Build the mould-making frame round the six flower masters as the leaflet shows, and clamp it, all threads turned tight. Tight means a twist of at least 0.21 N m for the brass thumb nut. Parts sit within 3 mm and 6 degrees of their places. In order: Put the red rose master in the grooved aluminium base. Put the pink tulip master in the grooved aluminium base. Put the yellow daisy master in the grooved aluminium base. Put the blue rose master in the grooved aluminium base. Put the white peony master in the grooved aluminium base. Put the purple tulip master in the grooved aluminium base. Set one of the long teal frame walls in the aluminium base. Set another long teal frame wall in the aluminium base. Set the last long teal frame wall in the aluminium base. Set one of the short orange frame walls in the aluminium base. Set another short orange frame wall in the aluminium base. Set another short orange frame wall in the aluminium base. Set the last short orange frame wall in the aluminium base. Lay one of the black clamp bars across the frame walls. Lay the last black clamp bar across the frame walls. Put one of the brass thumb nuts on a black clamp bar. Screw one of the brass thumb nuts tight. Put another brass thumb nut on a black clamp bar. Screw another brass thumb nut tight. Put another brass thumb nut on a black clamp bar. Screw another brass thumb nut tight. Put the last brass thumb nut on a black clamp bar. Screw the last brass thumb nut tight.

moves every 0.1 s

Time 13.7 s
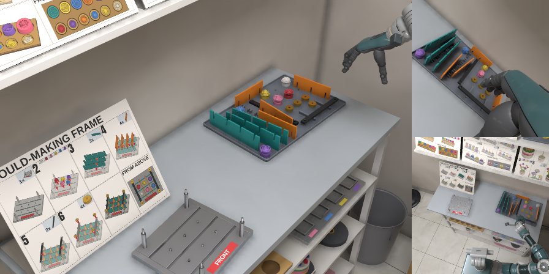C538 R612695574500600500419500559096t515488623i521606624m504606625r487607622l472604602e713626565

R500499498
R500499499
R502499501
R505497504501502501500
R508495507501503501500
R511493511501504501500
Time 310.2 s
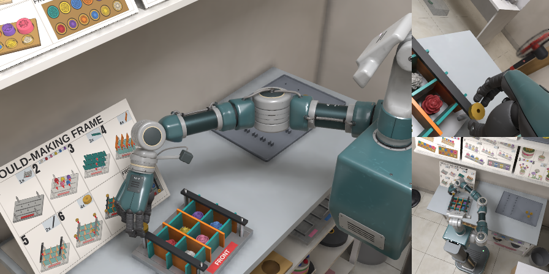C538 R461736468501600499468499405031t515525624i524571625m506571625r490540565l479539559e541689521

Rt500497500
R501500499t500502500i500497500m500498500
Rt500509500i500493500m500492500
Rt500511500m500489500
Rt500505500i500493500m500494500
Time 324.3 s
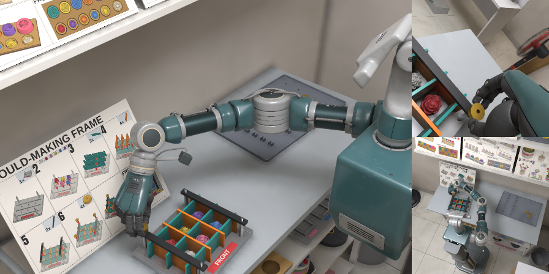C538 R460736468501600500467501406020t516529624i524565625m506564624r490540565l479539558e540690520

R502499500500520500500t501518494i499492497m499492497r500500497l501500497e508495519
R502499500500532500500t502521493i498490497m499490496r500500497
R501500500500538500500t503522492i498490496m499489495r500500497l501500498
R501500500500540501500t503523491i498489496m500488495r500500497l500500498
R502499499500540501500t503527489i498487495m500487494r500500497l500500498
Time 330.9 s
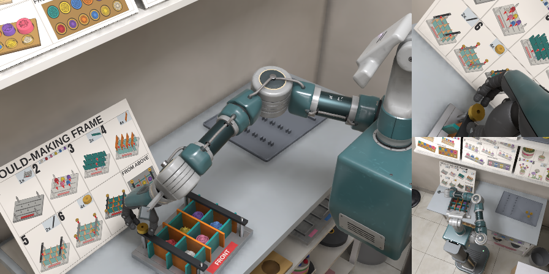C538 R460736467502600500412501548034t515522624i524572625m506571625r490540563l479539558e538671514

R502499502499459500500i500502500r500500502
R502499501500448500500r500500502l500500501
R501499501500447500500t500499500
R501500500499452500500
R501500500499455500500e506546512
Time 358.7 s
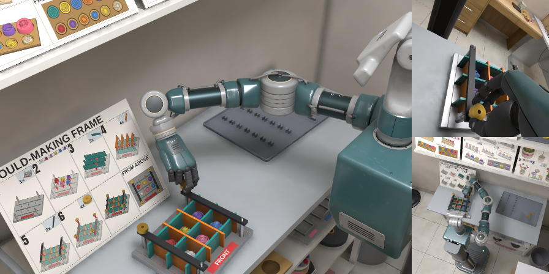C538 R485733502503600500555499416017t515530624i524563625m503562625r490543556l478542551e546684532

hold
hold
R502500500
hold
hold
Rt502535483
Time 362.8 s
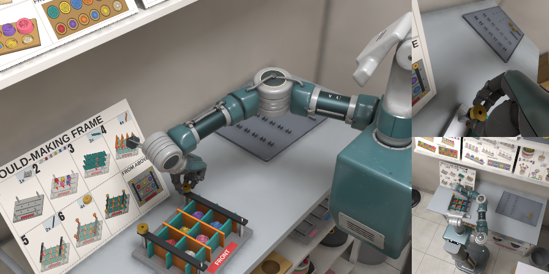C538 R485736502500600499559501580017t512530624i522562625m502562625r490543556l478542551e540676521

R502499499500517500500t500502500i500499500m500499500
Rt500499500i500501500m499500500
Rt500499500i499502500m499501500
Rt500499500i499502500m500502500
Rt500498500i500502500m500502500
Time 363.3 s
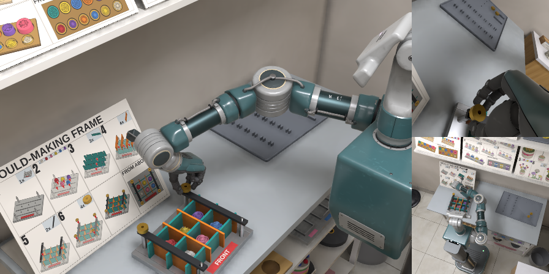C538 R485736502500600499571500571023t513527624i522565625m502564625r490543556l478542551e539674518

Rt501495500i501505500m501505500r500499502l500499501
Rt502497500i501506500m503504500r500500504l501498505
Ri501504500m503503500r500499504l500499504
Ri501500500m503501500r500497504l501498504
R501499499500493501500t501497500i501503500m502505500r500498504l501498503
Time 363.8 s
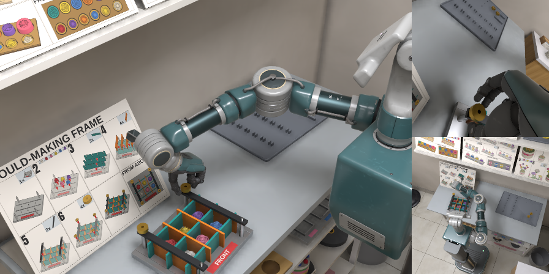C538 R485736502500600499571501571032t514523624i523571625m505569625r490541561l478540555e539674518

R502498499500479500500r500499505l501499503e503500510
R502497498500463500500e508502520
R502498499500450500500l500500501e513501529
R502499500500441500500l500500501e518500536
R502499500500438500500e522505540
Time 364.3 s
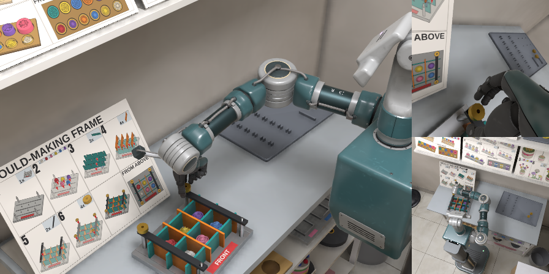C538 R485736502500600499509501600038t515520624i524574625m506574625r490540566l479539559e545674529

R502500499500438500500e528508544
R501500499500438500500e532509544
R501500500500437500500
R501500500500437500500
R502500500500440501500e540499536
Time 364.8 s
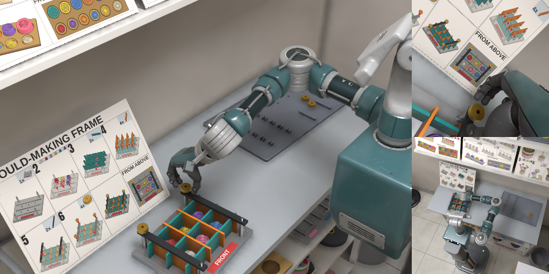C538 R486735502501600500414501552039t515520624i524574625m506574625r490540566l479539559e561676551

R501501500499445501500
R500500500499449500500
R499499500499454500500
R499500499499458500500
R499501499499461500500e504508504
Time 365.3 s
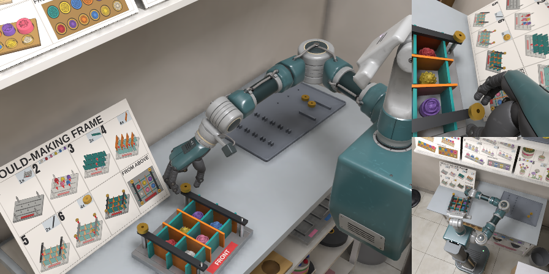C538 R486735502500600500406500466039t515520624i524574625m506574625r490540566l479539559e573678560

R499500500499461500500
R499500500500460500500e493523495
R500502499500459500500
R500500499500456500500
R500499498500450500500
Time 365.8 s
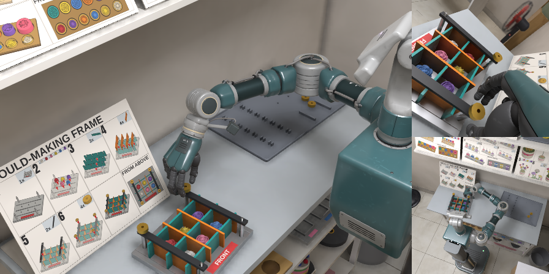C538 R486735503500600500451500413039t515520624i524574625m506574625r490540566l479539559e569687557

R499500498501445500500
R499500498501441500500
R500500498501442499500e457491453
R500499498501450499500t500506499i499497499m500497499e462481455
R500498499501463499500t500501500i500499500m500499500
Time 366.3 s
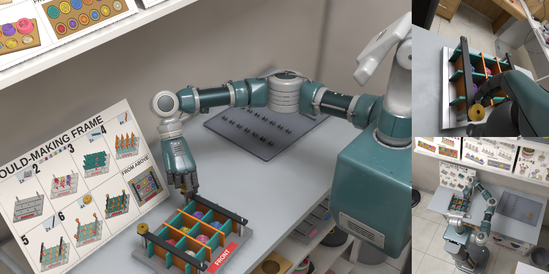C538 R485736502499600499544499410037t515521624i524573625m506573625r490540566l479539559e550687538

R501499500501481500500t500504500i500499500m500498500
R501500500501494500500t501512498i500494500m500494499r500500498l500501498
Rt500499500i500501500m500500501r500500501l500500501
Ri500500501m500501501r500500501
Rt500496501i500498501m500497501
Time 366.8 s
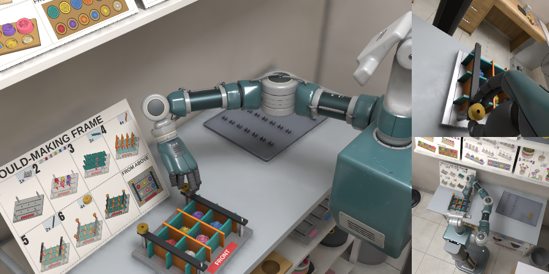C538 R485735502500600499559500419032t515525624i524572625m506571626r490540566l478539559e547685533

Rt500498501i500490500m500490500
Rt500503500i500498499m500498499
Rt501516497i499494498m500494497r500500498l501501498
Rt503529491i498488496m499488494r500500497l501500497
Rt504536484i498482494m499483492r500500497l501500497
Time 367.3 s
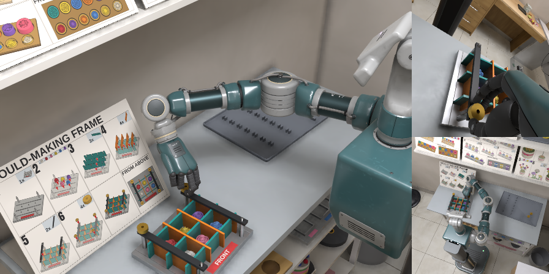C538 R485736502499600500559500419021t515530624i523566625m506565625r490540565l479539558e547685533

R501500499500505500500t504534485m499483492r500500497l501500497
R501500499501519500500t504534485i497482494m499482493r500500497
R502500499501535500500r500500497l500500498e521503531
R502501500500550500500r500500497l500500498
R502501500500558501500e543501547
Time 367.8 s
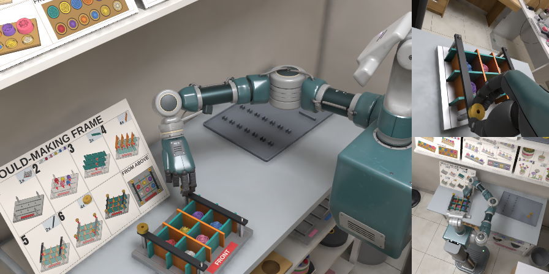C538 R485736502500600501519501402018t516530624i523565625m505563625r490540560l479539554e555686544

R501501500500561501500t503534484m501484492r500501497l500501498
R501501500500558501500e537480533
R501501500499550501500
R501501499499543501500i498481493r499501499l500501499e517467512
R501501499500539500500
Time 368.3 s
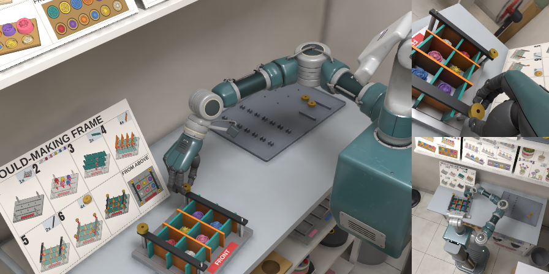C538 R486735502500600500431500427019t516531623i523565625m506564625r490541557l479540552e571677559

R501501499500537500500
R501501499500536500500t503533485m499482492r500501499l500501499e501474497
R501501499500535500500e499496499
R501501498501538500500e496522501
R501501498501547500500e488535496
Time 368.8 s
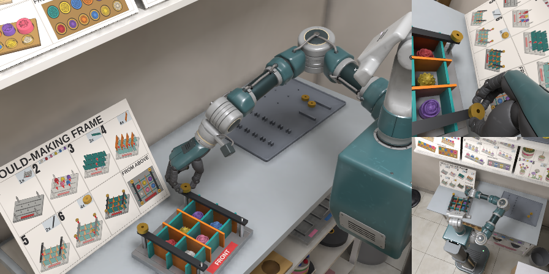C538 R486736502500600499401500483018t515531623i524565625m506564625r490542556l478542551e572670559

R500501498500555500500
R500500498500560500500
R500500498501562499500e460504465
R499500499501564499500
R499500499501564499500
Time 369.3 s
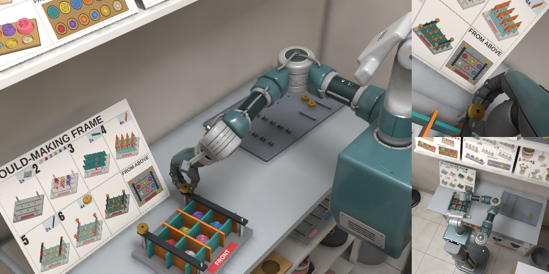C538 R486736502499600498435501576018t515530624i524564625m506564625r490542556l478542551e556677546

R500500499501564499500e465509456
R500500499501564499500e470505456
R500500500501564499500
R500500500500561499500
R501500500500552499500e484479465
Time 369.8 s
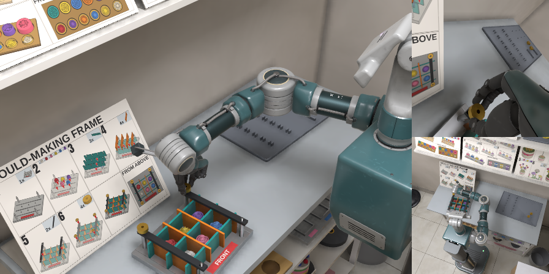C538 R485736502499600499539501592018t515530624i524564625m506564625r490542556l478542551e542678525

R501499500500540500500t502525491i498488496m500488495e489482474
R501499500500523500500t501508498i499496499m500496499
Rt500499500i500501500m500501500
Rt501499500
Rt501499500i500502500m500501500
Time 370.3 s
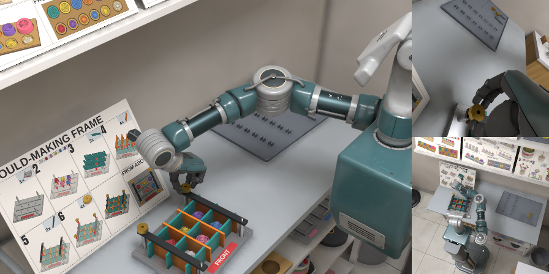C538 R485736502499600500570501571023t514527624i524566625m506566625r490542556l478542551e540674519

Rt501499500i500502500m500502500
Rt501497500i500504500m500504500
Ri500503500
Rt501497500i500501500m500501500r500499501l500499501
Rr500497503
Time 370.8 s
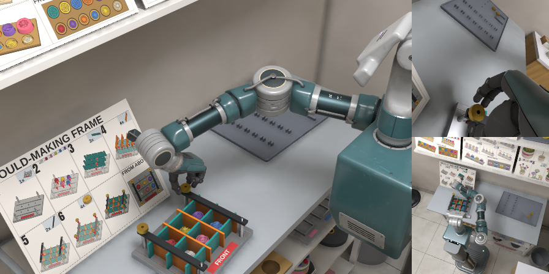C538 R485736502499600500570501571030t515524624i524569625m506569625r490542557l478541551e540674519

R501500499500497500500t500496500i500503500m500504500r500499506l501498505
R501499499500484500500t500496500i500504500r500499505l501499503e503499507
R501498500500469500500i500504500m501504500l501499505e507502517
R502499500500453500500r500500502l500499504e512500527
R502500499500443500500r500500502l500499504e516499533
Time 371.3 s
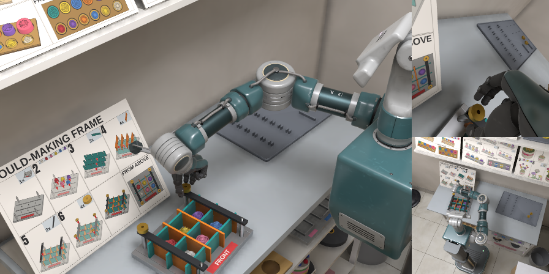C538 R485736502499600499527501596039t515520624i524574625m507574625r490540563l478539558e542674525

R502499499500438500500r500500502e521504539
R502499499500438500500r500500502e526509543
R502500500500438500500r500500502
R501500500500437500500e535503543
R501500500500437500500
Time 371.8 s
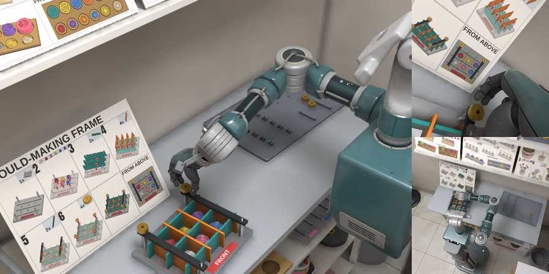C538 R486736502500600499425501566039t515520624i524574625m507574625r490540566l478539560e556675546

R501500500500439500500
R501500500500443500500e536500530
R501501500499447500500
R500500500499452500500
R499500500499457500500
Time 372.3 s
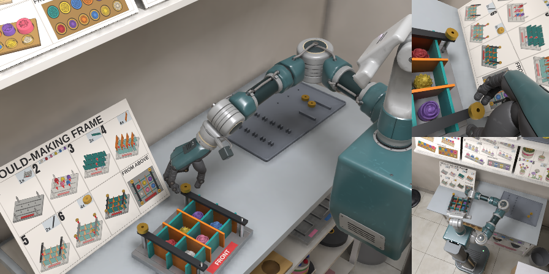C538 R486735502500600500403501477039t515520624i524574625m507574625r490540566l478539560e572676560

R499500499499461500500
R499500499499462500500
R499500499499461500500
R499501499500459499500
R499500499500456499500
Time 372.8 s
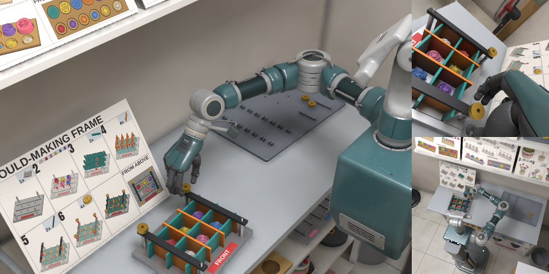C538 R486736502501600500441501419039t515520624i524574625m507574625r490540566l478539560e571684559

R500500498500451500500
R500500498500445500500
R500500499501440500500e458502459
R499500498501440500500t500503500i500498500m500497500
R500499498500448500500t500505500m500498500e460485454
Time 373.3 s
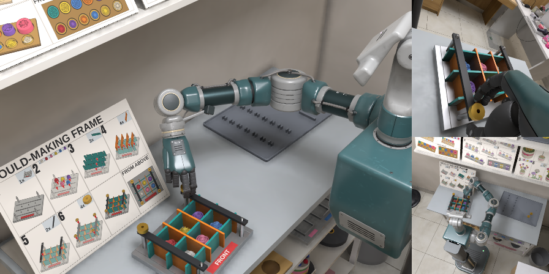C538 R485736502499600500534500406036t515521624i524573625m507572625r490540566l478539560e554689543

R501500498501460499500t501514497i499494499m499493498r500501498l501501498
R501498500502478500500t500502500i500499500m500498500r500501500l501500500
R501500500t501509499i499495500m500495499r500500498l500500499
R501499500501499500500t499494502i500502501m500503501r500500501l500500501
hold
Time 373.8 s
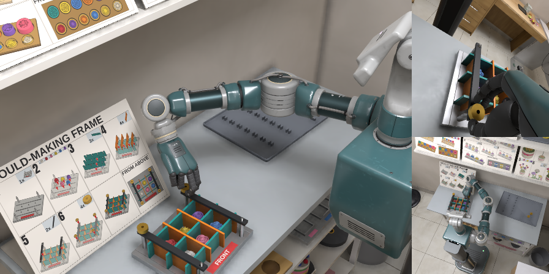C538 R485735502500600500559500419029t515526624i523569625m506569625r490540565l479539559e547686533

Rt499496501i501498500m500498501
Rt500501500i500491500m500490500
Rt501512498i500496499m500497499
Rt502527492i499491497m500492496r500500498l500500498
Rt504537484i498485494m499486492r500500497
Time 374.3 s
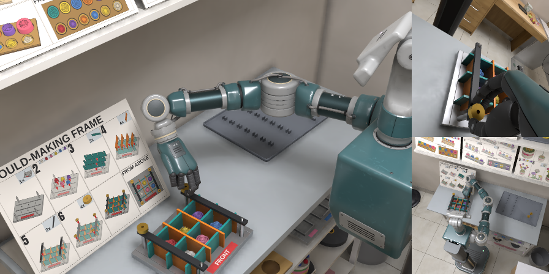C538 R485736502500600500559501419020t515530624i524565625m506566624r490541565l479539558e547685533

Rt504536484i498483494m499484493r500500497l501500497
R501500499500503500500i497482494m499483493r500500497
R501500499500516500500r500500497l501501498e508500513
R501501499500531500500m500484493r500500497l500500498
R501502500500547501500t504535484r500500497l500500498e533505542
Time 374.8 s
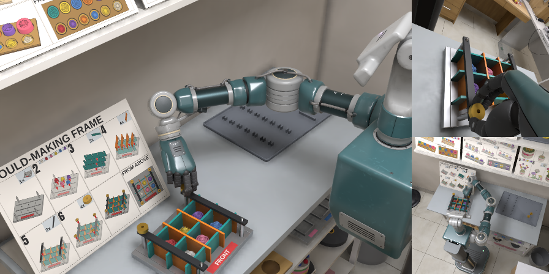C538 R485736502500600501533501405018t515531624i524564625m505564624r490540560l479540555e550686539

R501502500500557501500
R501502500500561501500r500501497l500501498e544496544
R501502499499559501500e540482536
R501501499499552501500
R501501499499544501500i497482493r499501499l500501499e519472514
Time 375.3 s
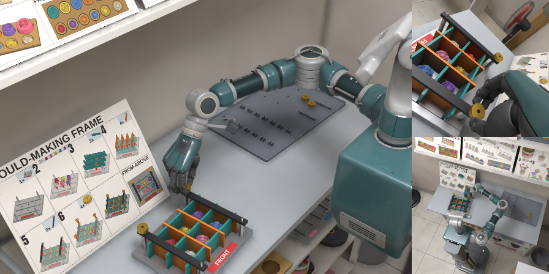C538 R486736502501600500439500421018t514531624i524564625m505565624r490541557l479541552e569680558

R500501500500539501500
R500501500500537500500
R500501500500535500500r500501499l500501499
R500501500500534500500e497488496
R500502499501536500500e497512500
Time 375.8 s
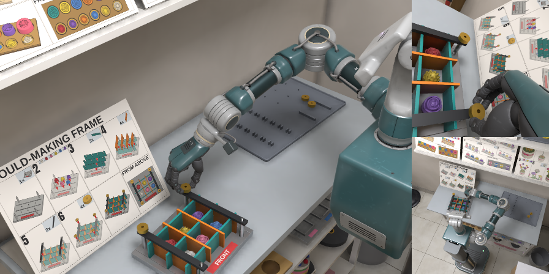C538 R486736502500600499404500472018t514531624i523565625m505565624r490543556l478542551e572666559

R500502499501544500500e491533498
R500501499500553500500
R500501499500559500500
R499501499501562500500
R499501500501563500500
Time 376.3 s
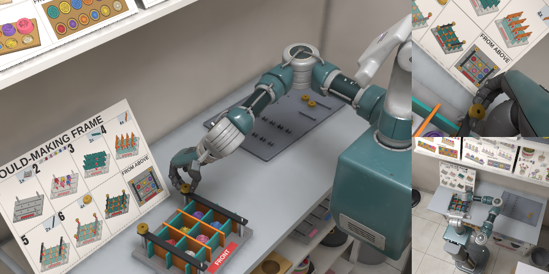C538 R486736501499600499422500563018t514531624i523564625m505565624r490543556l478542551e561676551

R500500500501564500500e461512458
R500500500500564499500e464510456
R500501500500564499500e469509456
R501501500500564499500e473502457
R501501500500563499500
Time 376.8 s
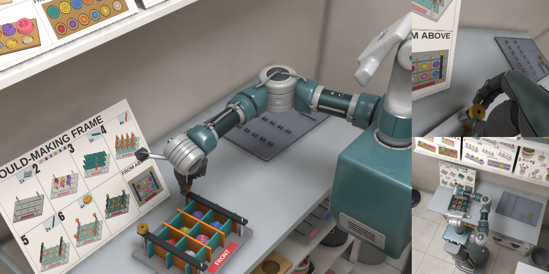C538 R485736502498600499523501597018t514531624i523564624m505565624r490543556l478542551e545680530

R501500500500555499500
R501500500500545499500t505530487i498485495m500487495e489483471
R502500500500528499500t502513496i499494498m500494498
Rt500499500i500501500m500501500e498494492
Ri500501500
